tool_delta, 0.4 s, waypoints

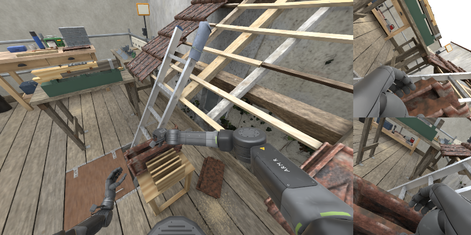R -120 609 454, -23 97 10, -51 -21 84, 50, tips 15 15 124, 21 79 125, 4 80 126, -12 80 121, -28 81 109. L -338 745 318, 61 -17 77, 78 -5 -63, 47, tips 15 -16 124, 21 -78 125, 4 -78 125, -12 -79 122, -27 -80 109. Base. Head 0 40. Camera 1400, 0 67 74, 100 0 0

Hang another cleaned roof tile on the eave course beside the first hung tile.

R485479602500500500499t500500500i500500500r500500500l500500500 L499500500500500500501t500500500i500500499m500500500r500500500l500500500 B500500500
